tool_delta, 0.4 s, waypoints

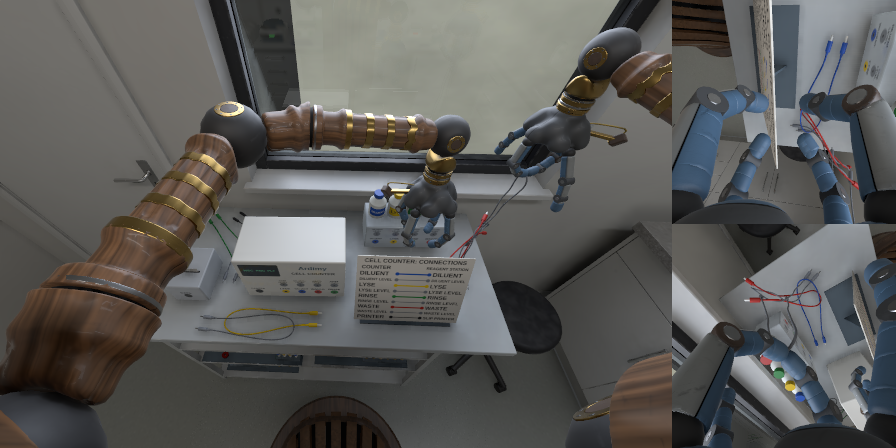R 497 466 552, 0 100 0, -98 0 -21, 0, tips 0 -7 163, 115 0 177, 0 9 163, -115 0 177. L 229 589 449, 0 99 -14, -68 10 73, 56, tips 0 38 179, 38 0 179, 0 -38 179, -38 0 179. Base. Head 0 50. Camera 1739, 0 77 64, 100 0 0

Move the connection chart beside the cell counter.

R499500499t500509493i500500501m500487490r500500500 L499480517498503500501t500500500i500500500m500500500r500500500 B500500500
